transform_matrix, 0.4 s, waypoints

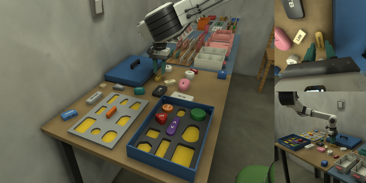R 728 -86 52, 0 0 -100, 100 3 0, 34. Base. Camera 391 769 488, 42 -74 -52, -89 -46 -5
matrix: -0.031 1.000 -0.002 0.728 1.000 0.031 -0.001 -0.086 -0.001 -0.002 -1.000 0.052; gripper: 0.034
base: 0.000 0.000 0.000

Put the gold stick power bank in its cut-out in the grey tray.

matrix: -0.032 0.999 0.000 0.729 0.999 0.032 0.000 -0.086 0.000 0.000 -1.000 0.028
